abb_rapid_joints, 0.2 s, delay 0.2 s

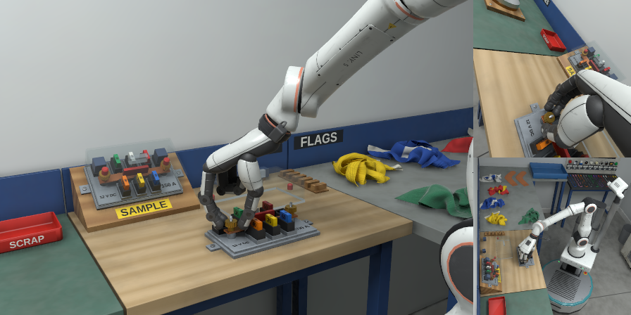R joints 53 -1 124 33 40 -82, 435 -328 54, 1 0 -100, 97 -23 1, 27, tips 21 43 176, 34 91 178, 9 91 178, -14 57 94, -30 55 85. Torso joints 402. Base. Camera 310 536 415, 12 -96 -26, -99 -12 -2
MoveAbsJ [53.1,-1.0,124.3,33.5,39.8,-82.2], vmax, fine, tool0;
g_MoveTo 26.6;
Set_thumb [20.5,43.0,176.0];
Set_index [33.6,91.0,177.9];
Set_middle [8.6,91.0,177.6];
Set_ring [-14.3,56.7,93.8];
Set_little [-30.5,55.0,84.9];
Set_torso [402.2];
Set_base [0.0,0.0,0.0];

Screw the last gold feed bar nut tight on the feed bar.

MoveAbsJ [53.2,-0.9,124.4,33.5,39.8,-82.2], vmax, fine, tool0;
g_MoveTo 19.4;
Set_thumb [21.5,45.5,176.0];
Set_index [33.6,86.0,177.9];
Set_middle [8.6,87.5,177.6];
Set_ring [-14.3,57.4,93.3];
Set_little [-29.9,55.5,84.7];
